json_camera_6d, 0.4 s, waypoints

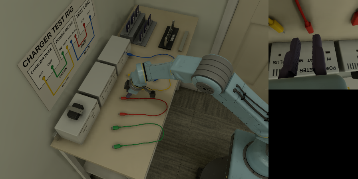R -28 25 1097, -38 50 78, -6 83 -56, 22. Camera 967, -3 -57 -82
{"arm": {"position": [-0.028, 0.025, 1.097], "rotation": [0.925, 0.256, 0.281, -0.058, 0.826, -0.561], "gripper": 0.022}}

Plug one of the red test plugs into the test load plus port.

{"arm": {"position": [-0.050, 0.044, 1.129], "rotation": [0.926, 0.242, 0.291, -0.034, 0.820, -0.572], "gripper": 0.022}}
